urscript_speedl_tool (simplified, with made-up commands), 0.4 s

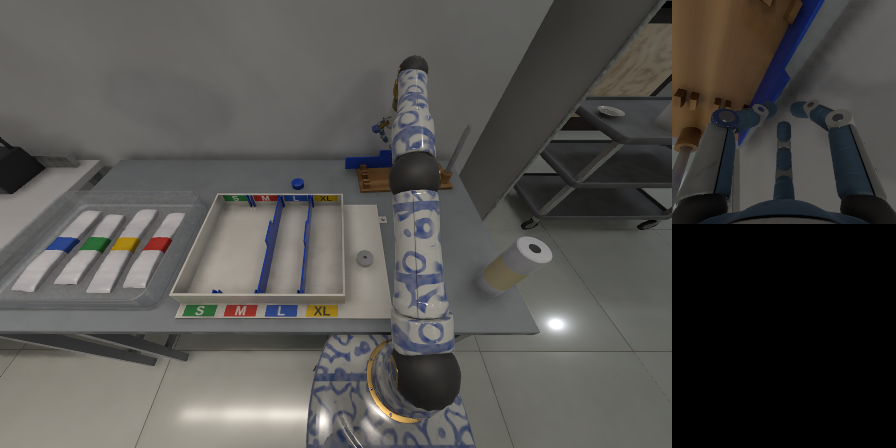R 198 442 731, 2 94 34, -7 -34 94, 19, tips 0 -18 146, 15 9 146, -15 9 146. Base. Head 0 52. Camera 569, 0 78 62, 100 0 0

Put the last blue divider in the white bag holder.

speedl(in_tool([0.001, -0.002, 0.003, 0.00, 0.00, 0.00]), a=5)
rq_move(220)
set_thumb([0.000, 0.000, 0.000])
set_index([0.000, 0.000, 0.000])
set_middle([0.000, 0.000, 0.000])
set_base([0.000, 0.000, 0.000])
set_head([0.00, 0.00])
